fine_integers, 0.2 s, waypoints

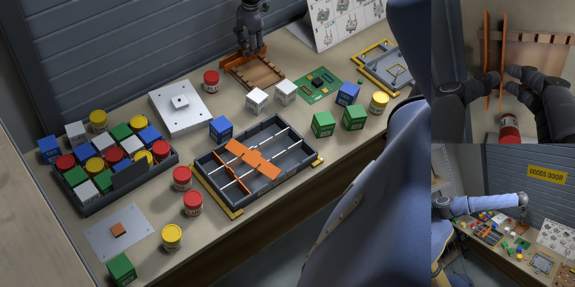R 727 -752 83, 1 1 -100, -92 39 0, 8, tips 0 -16 177, 15 15 178, -15 14 178. Base. Camera 125 452 1268, 32 -52 -79, -85 -52 0
72730,-75186,8261,-17337,26057,95,757,0,-1571,17653,1517,1458,17766,-1517,1414,17756,0,0,0

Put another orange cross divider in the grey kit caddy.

72694,-75227,6804,-17320,26046,74,760,0,-1566,17658,1517,1471,17762,-1517,1376,17752,-4,-1,0
